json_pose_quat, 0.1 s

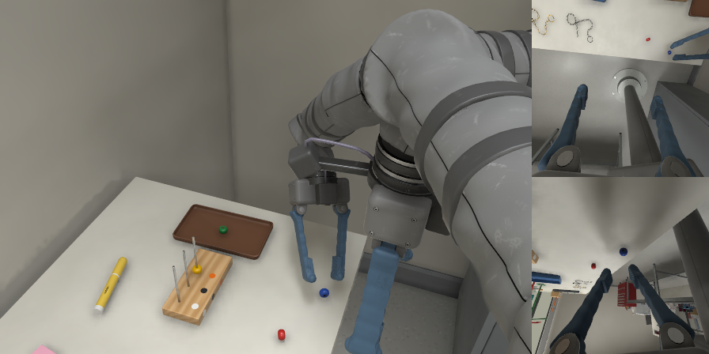R 449 -200 64, -8 69 -72, -96 -25 -13, 34. L 414 38 305, 0 0 -100, -37 -93 0, 124. Camera 520 381 724, 4 -79 -62, -100 -5 0
{"right": {"position": [0.449, -0.200, 0.064], "rotation": [0.273, -0.749, 0.548, 0.254], "gripper": 0.034}, "left": {"position": [0.414, 0.038, 0.305], "rotation": [0.000, 0.982, -0.188, 0.000], "gripper": 0.124}}

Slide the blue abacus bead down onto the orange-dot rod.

{"right": {"position": [0.443, -0.198, 0.043], "rotation": [0.248, -0.711, 0.589, 0.293]}}
